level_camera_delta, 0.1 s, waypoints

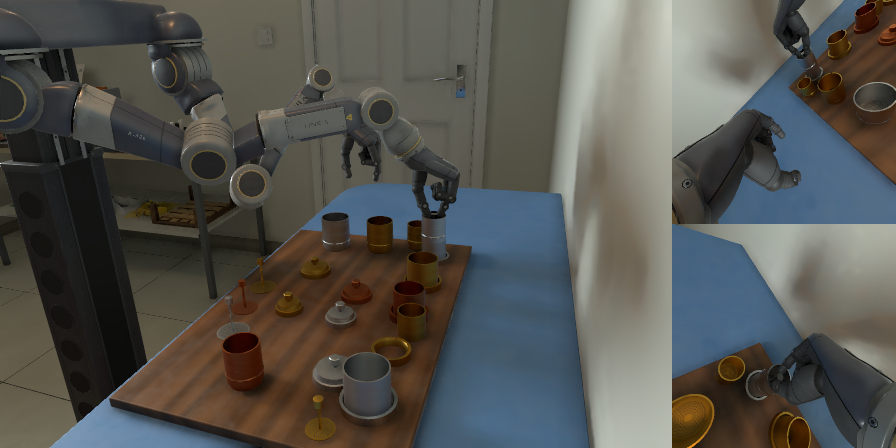R 175 338 919, 0 100 0, 99 0 16, 4, tips 16 33 124, 16 59 126, 6 44 68, -10 41 61, -22 40 55. L 46 325 1159, 0 100 0, -86 0 51, 37, tips 15 -11 125, 15 -83 125, 6 -43 74, -10 -40 66, -22 -39 60. Base. Camera 458, -2 36 93, 100 5 0

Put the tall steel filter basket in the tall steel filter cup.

R494476502500501500501t500499500i500502500m500500502r500500502l500500502 L500500500500500500499t500500500i500500500r500500500l501500500 B500500500
